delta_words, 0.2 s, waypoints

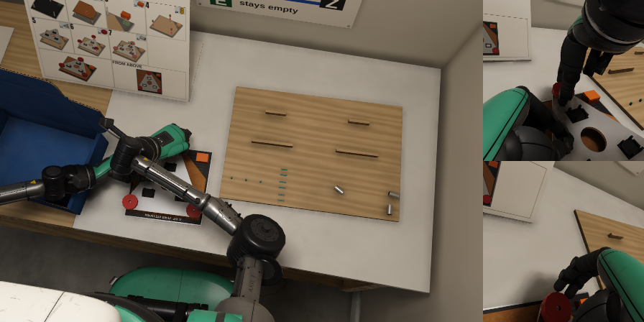R -181 1095 386, 0 100 0, 71 0 70, 37, tips 14 20 125, 24 72 125, 6 72 125, -10 42 56, -22 42 51. L -241 1103 308, 74 61 -28, -36 1 -93, 0, tips 16 -50 122, 17 -56 127, 6 -45 63, -10 -43 56, -22 -42 51. Base. Camera 1146, 0 95 31, 100 0 0

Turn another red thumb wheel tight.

R down 1 away 1 tipaway 0 open 5t500497500i500502500m500502500r500499504l500499502 L left 2 down 12 near 1 tipnear 1 tipleft 1t505466478i509547469m500500500r500500500l500500500 B500500500
